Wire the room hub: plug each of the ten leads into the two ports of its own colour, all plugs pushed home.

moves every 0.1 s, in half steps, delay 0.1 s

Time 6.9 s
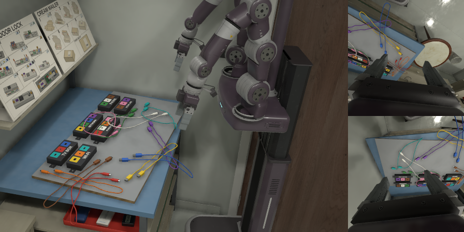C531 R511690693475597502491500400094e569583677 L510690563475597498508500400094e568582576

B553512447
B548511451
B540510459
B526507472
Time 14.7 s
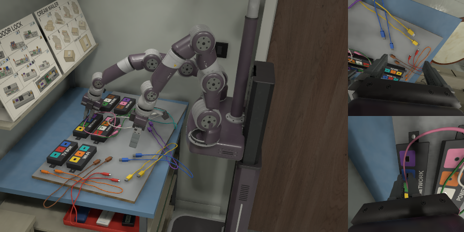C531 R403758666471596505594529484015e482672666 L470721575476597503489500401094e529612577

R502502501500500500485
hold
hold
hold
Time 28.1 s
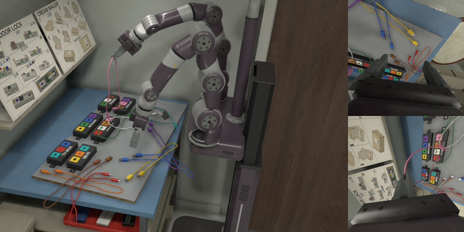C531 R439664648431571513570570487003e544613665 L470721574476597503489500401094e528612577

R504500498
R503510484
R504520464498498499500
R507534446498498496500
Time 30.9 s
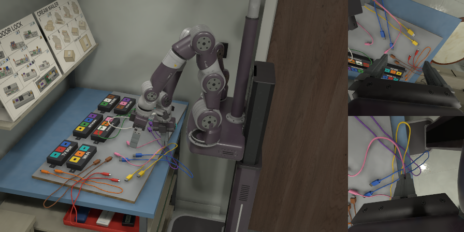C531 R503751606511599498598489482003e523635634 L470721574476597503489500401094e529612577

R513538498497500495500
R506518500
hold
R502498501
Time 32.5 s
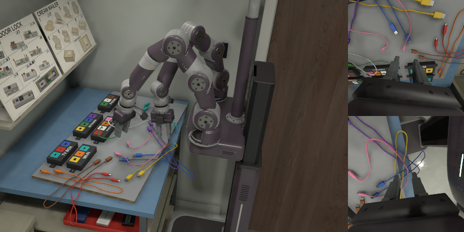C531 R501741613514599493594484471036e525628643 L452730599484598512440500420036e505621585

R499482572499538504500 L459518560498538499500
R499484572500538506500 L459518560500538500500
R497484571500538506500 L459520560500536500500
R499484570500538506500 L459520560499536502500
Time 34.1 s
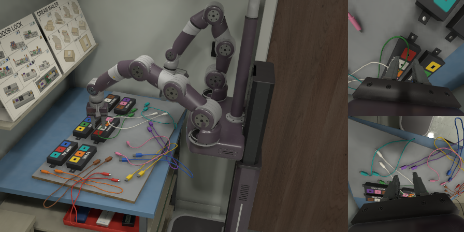C531 R497726676483598491516494402036e550615673 L422750641500599514400501498036e475657608

R498484577506538505500 L500500500
R499484578506536505500
R501484577505536504500
R501486569506536502500
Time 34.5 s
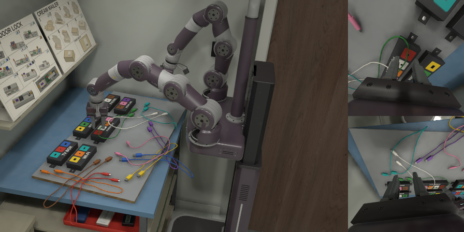C531 R496722692478597500489497401036e552614674 L422750641500599514400500498036e475657608

R502490544506522502500
R501494517504508501500
hold
hold
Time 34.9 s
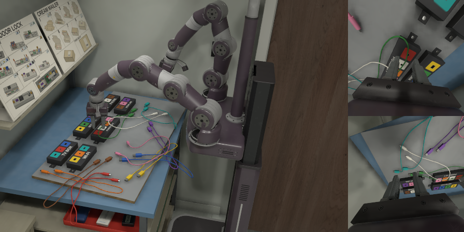C531 R496720702477597506473499404036e552614675 L422750641500599514400500498036e475657608

hold
hold
R501500498 L504496498
R503500497
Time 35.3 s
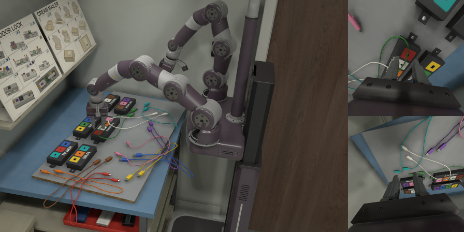C531 R496720702477597507472500404036e552614675 L422750641500599514400500498036e475657608

hold
hold
hold
L500508497500500500479
L498520496
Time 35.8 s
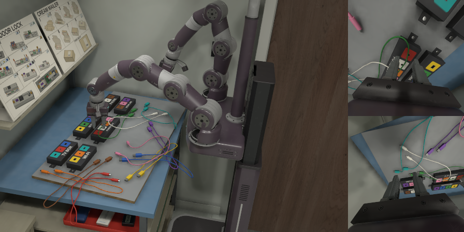C531 R496721702477597507472500404036e552614675 L422750641500599514400500498036e475656608

L498524496499500502500
L500524497
L501516498
L501510498
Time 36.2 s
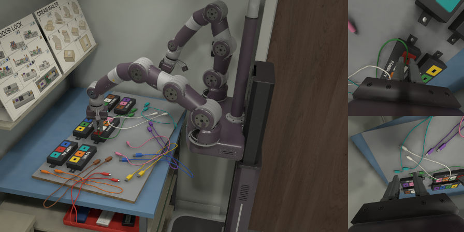C531 R496721702477597507472500404036e552614675 L421755641500599513400500498015e474660608

hold
hold
L501500498500500500485
hold
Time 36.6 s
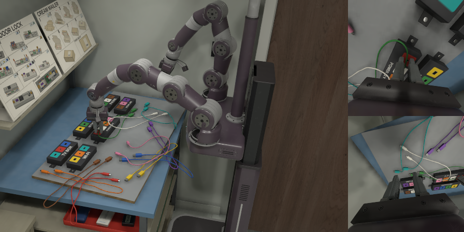C531 R496721702477597507472500404036e552614675 L421756641500599513400500498015e473661608

hold
hold
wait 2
L501490490500500503505
L503476479500500506500
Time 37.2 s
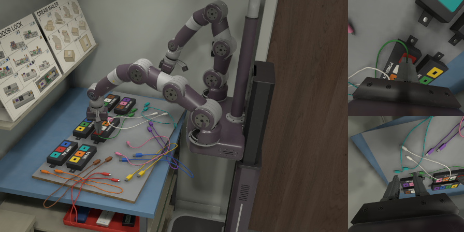C531 R496721702477597507472500404036e552614675 L421756641500599513400500498003e473661608

L504452464499500510505
L508432454498500514500
L509422455497500516500
L511418459494500516500
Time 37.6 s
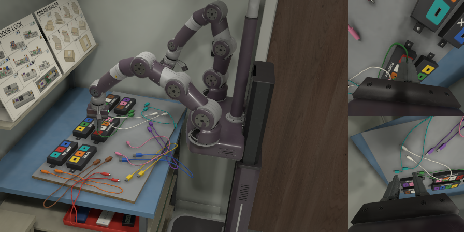C531 R496721702477597507472500404036e552614675 L422747634492599513400492498003e478649604

L513416466491498516500
L513414472490498518500
L516412475490498518500
L518410479490498518500
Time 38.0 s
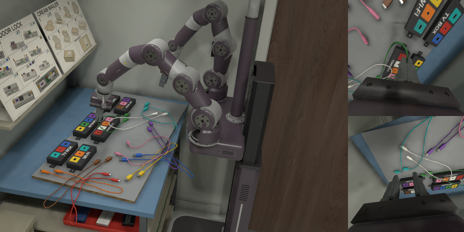C531 R496721702477597507472500404036e552614675 L424729626478597508402478498003e489634599

L519412484490498518500
L518410489492500519500
L517410499494502519500
L518410507496502517500
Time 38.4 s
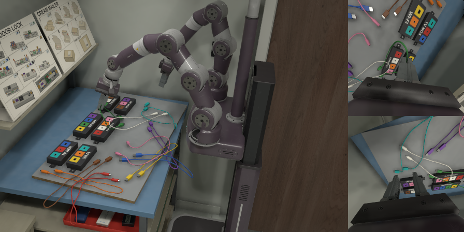C531 R496721702477597507472500404036e552614675 L428710623464593502407464499003e503623596

L520412514497504516500
L519412521498506514500
L519412527501508514500
L518416528501508514500
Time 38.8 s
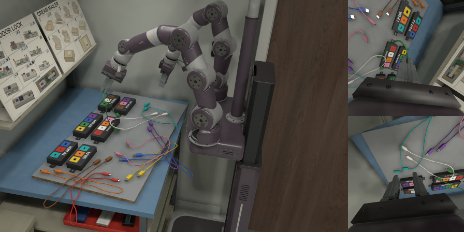C531 R496721702477597507472500404036e552614675 L432691626453588501412453503003e515617593

L518416528501506514500
L518416528501506514500
L518414528503508515500
L518418528503508515500
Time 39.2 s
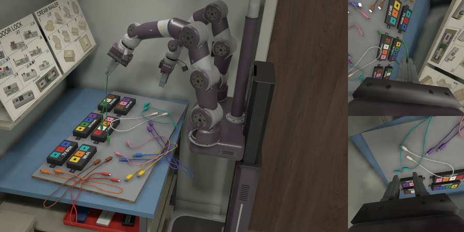C531 R496721702477597507472500404036e552614675 L435672632443582505418443507003e524613590

L515432523502506513500
L511454515501504508500
L505474507
L502490501
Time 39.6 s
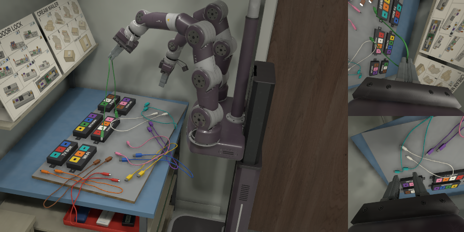C531 R496721702477597507472500404036e552614675 L439658638436577508424436510003e528612589

hold
hold
hold
hold
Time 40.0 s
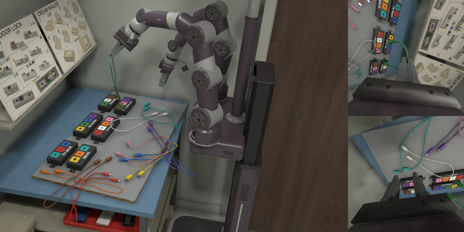C531 R496721702477597507472500404036e552614675 L439657638436576508424436510003e528612589

hold
hold
hold
hold
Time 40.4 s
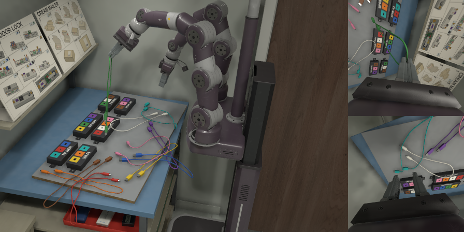C531 R496721702477597507472500404036e552614675 L439657638436576508424436510003e528612589

hold
hold
hold
hold
